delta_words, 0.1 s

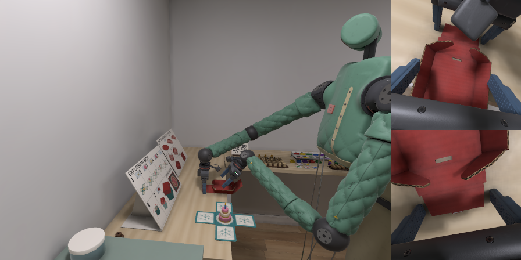R 59 595 1102, 0 100 0, -7 0 -100, 104. L 172 542 1086, -64 76 11, 7 -8 99, 110. Base. Camera 1457, 0 20 98, 100 0 0

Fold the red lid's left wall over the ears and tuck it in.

R left 1 down 1 tipaway 0 close 17 L right 0 B500500500
